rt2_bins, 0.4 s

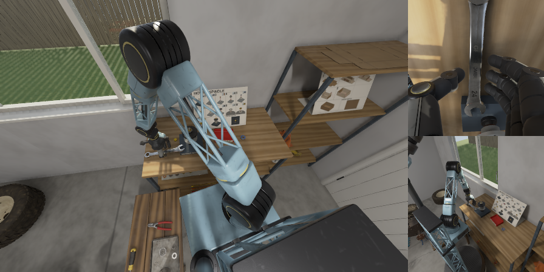R 560 275 45, 4 -12 -99, 98 -19 6, 39, tips 0 -33 175, 30 29 178, 0 29 178, -30 29 178. Camera 10 179 855, 57 -20 -80, -33 -94 0

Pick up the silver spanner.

0 128 128 126 128 128 128 185 128 125 129 128 130 128 128 130 128 128 130 128
